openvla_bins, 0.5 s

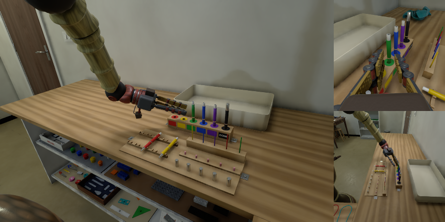R 60 -3 773, 95 28 12, -1 43 -90, 24. Base. Camera 436, -7 -90 -44

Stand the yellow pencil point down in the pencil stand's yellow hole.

118 136 109 89 66 172 47 128 128 128
